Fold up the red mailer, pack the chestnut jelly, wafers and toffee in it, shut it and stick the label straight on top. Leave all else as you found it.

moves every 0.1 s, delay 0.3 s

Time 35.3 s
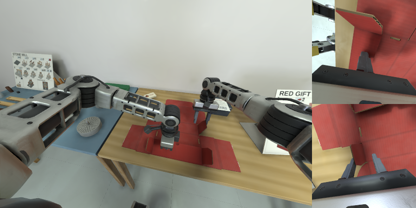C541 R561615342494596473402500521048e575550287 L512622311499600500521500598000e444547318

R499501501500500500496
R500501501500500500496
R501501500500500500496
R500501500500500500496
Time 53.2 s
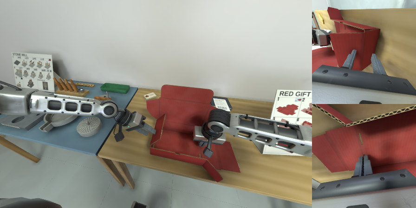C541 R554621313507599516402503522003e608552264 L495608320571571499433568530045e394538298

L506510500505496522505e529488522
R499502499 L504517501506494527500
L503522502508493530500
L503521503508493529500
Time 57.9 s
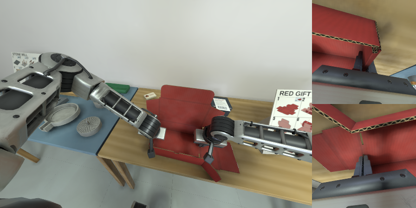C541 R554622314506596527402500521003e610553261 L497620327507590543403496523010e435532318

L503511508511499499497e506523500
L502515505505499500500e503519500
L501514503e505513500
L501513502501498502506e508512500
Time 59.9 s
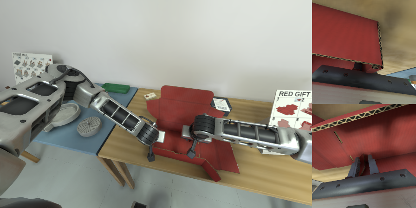C540 R542620322510593536403500525025e601556270 L498624329510585552403498523010e434539318

R501500504500500500500
R504499489496500501500 L501513503504499502500
R508498475492500502500e513494492
R516495472489500503500e519491487
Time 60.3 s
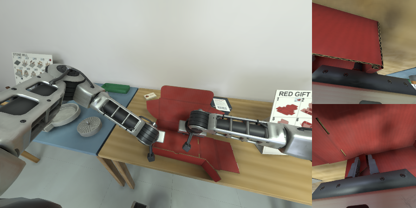C540 R541619328510591539403500525025e598556273 L498624329510585552403498523010e434539318

R523491473487500503500e523488483
R525481468487500503500
R521473461486500503476
R511472456486500503500
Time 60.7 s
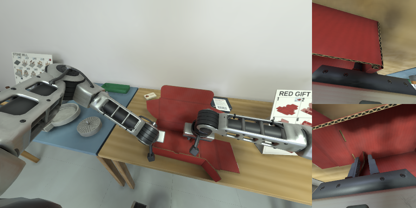C540 R545617318507596528403500525025e603554270 L498623329511585552403498523010e434539318

R500477453486500504500
R489488448487500503500
R483501446489500502500e501501498
R483519459493500501500
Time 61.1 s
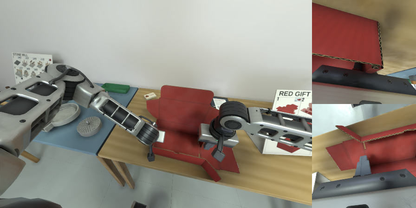C540 R552606300502600509403500525000e612547261 L498623329511585552403498523010e434539318

R489534477
R498540489
R509537497501500500500
R522528502503500497500
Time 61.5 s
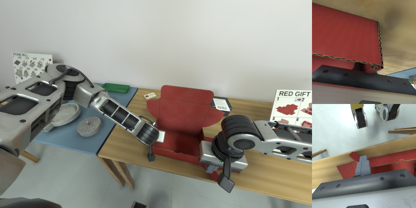C540 R545609281499600497403500525000e614548259 L498623329511585552403498523010e434539318

R532518506506500495500
R533510514512500496500
R529505523517500498500
R521502531512499505500
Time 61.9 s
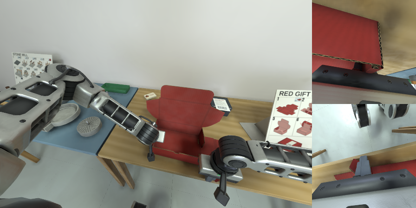C540 R551623279503600500403503525000e615555254 L498623329511585552403498523010e434539318

R512501536504499511500e508489489
R501498540494499510500
R489494539487500505500
R476490533487500498500
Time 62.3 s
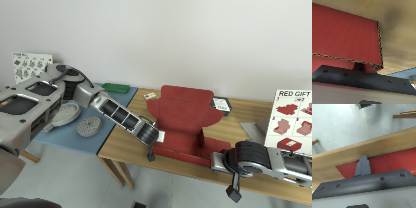C540 R562624290500598518403495524000e621553244 L498623329511585552403498523010e434539318

R468489523491500493500
R465492511496500494500
R466496502
R470499494e484501516
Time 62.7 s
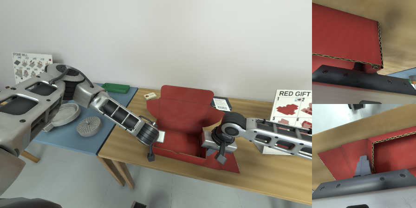C540 R555621304496600502403496525000e614551257 L498623329511585552403498523010e434539318

R476501490
R484502491
R493502495
R510501505499500500500
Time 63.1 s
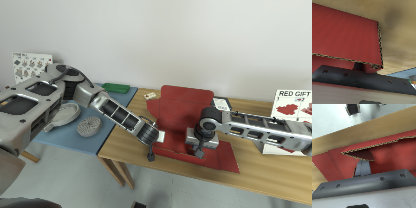C540 R540619303500600501403500525000e603552270 L498623329511585552403498523010e434539318

R525500514
R535500513
R540501505502500502500
R541501497513498508500
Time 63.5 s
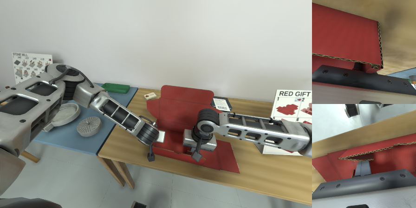C540 R542619304500600500403500525000e603552270 L498623329511585552403498523010e434539318

R541501493525497514500
R535501488529497511500
R522502484527499501500
R513504481524500496500
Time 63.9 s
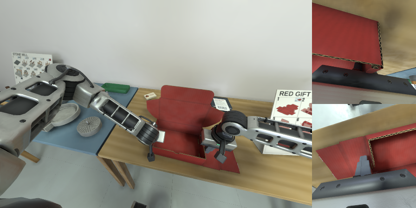C540 R558619304492599514403489523000e615550257 L498623329511585552403498523010e434539318

R510504481523501495500
R507504482522501494500
R503503483521500494500e499509469
R502503484521499494500e498510472
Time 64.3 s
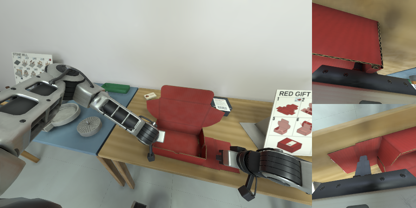C540 R568620297490586551403480514000e626550228 L498623329511585552403498523010e434539318

R501503483521499494500
R500502484522498495500
R500501484522497497500
R499501485519496498500
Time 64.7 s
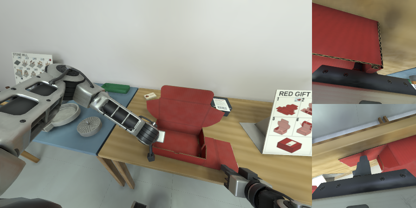C540 R569621288497566575401485509000e626553214 L498623329511585552403498523010e434539318

R499500492512497499500
R499500499
hold
hold
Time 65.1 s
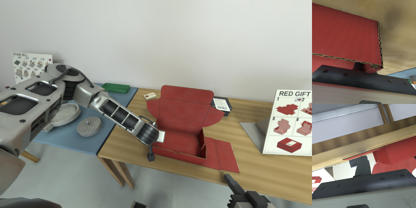C540 R568622281495541591401488500000e624556208 L498623329511585552403498523010e434539318

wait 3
R501501502
hold
R501501502
hold
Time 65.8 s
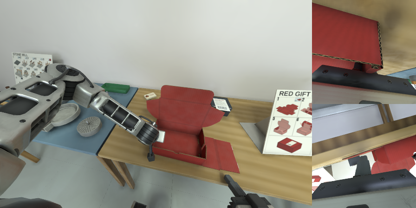C540 R568621281495540591401489500000e624556208 L498623329511585552403498523010e434539318

hold
R500501502 L500513503503498498500
R500502502 L500513503502498494500
R500503504 L500513503501499491500
R501503508 L500513503501499489500
